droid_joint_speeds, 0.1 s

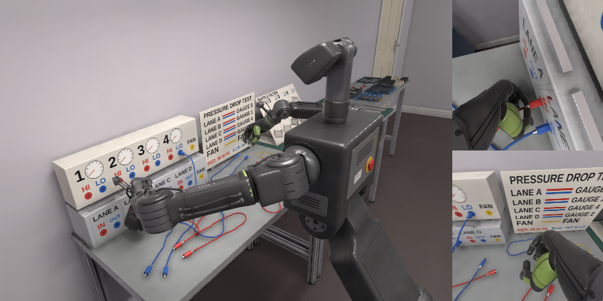R joints 59 65 -58 123 57 -62 91, 485 -192 187, 12 57 -81, 94 -33 -10, 4, tips 18 33 106, 18 61 108, 6 43 74, -10 40 67, -21 39 60. L joints 76 51 -93 77 71 -56 141, 610 319 34, 47 -56 -68, 1 -77 64, 0, tips 16 -39 105, 19 -54 108, 6 -45 63, -10 -43 56, -22 -41 51. Torso joints 426. Base. Camera -298 785 738, 62 -66 -42, -75 -66 -6

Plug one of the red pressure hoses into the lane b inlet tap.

[0.00, 0.01, 0.00, 0.01, 0.00, 0.00, 0.01, 0.96, 0.000, 0.000, 0.000, 0.000, 0.000, 0.000, 0.000, 0.000, 0.000, 0.000, 0.000, 0.000, 0.000, 0.000, 0.000, -0.03, 0.12, 0.00, 0.17, -0.06, 0.02, 0.07, 1.00, 0.000, 0.000, 0.000, 0.000, 0.000, 0.000, 0.000, 0.000, 0.000, 0.000, 0.000, 0.000, 0.000, 0.000, 0.000, 0.000, 0.003, 0.000, -0.01]
